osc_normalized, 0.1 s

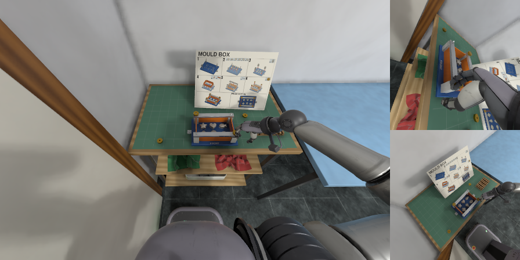R 423 -213 868, 0 0 -100, 60 80 1, 31, tips 13 15 105, 20 61 105, 4 57 104, -9 34 55. Base. Head 0 54. Camera 122 -4 1351, 58 0 -81, 0 -100 0

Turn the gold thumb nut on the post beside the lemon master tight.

[0.042, 0.024, 0.001, 0.000, 0.000, 0.000, 0.10, 0.000, 0.000, 0.000, 0.000, 0.000, 0.000, 0.008, 0.009, 0.001, 0.000, 0.000, 0.000, -0.002, 0.000, 0.000, 0.000, 0.000]
